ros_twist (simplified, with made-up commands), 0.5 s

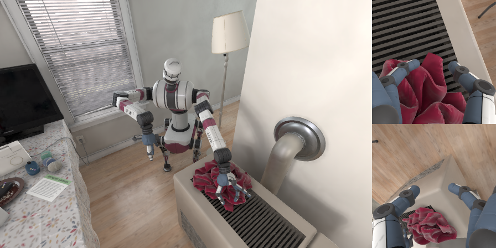R 773 -6 879, 24 11 -97, -94 -24 -26, 47, tips 0 -33 145, 23 102 130, 0 32 147, -23 102 130. L 930 454 780, 54 22 -81, 39 -92 0, 48, tips 0 34 145, 23 -103 129, 0 -32 146, -23 -103 129. Camera 1455 346 1615, -80 -16 -57, -18 98 -3

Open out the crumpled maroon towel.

right_twist: {linear: {x: 0.000, y: 0.000, z: 0.000}, angular: {x: 0.00, y: 0.00, z: 0.00}}
right_gripper: {position: 0.047}
right_thumb: {thumb_x: 0.000, thumb_y: 0.000, thumb_z: 0.000}
right_index: {index_x: 0.000, index_y: 0.000, index_z: 0.000}
right_middle: {middle_x: 0.000, middle_y: 0.000, middle_z: 0.000}
right_ring: {ring_x: 0.000, ring_y: 0.000, ring_z: 0.000}
left_twist: {linear: {x: 0.007, y: 0.005, z: -0.070}, angular: {x: 0.00, y: 0.00, z: 0.00}}
left_gripper: {position: 0.048}
left_thumb: {thumb_x: 0.000, thumb_y: 0.000, thumb_z: 0.000}
left_index: {index_x: 0.000, index_y: 0.000, index_z: 0.000}
left_middle: {middle_x: 0.000, middle_y: 0.000, middle_z: 0.000}
left_ring: {ring_x: 0.000, ring_y: 0.000, ring_z: 0.000}
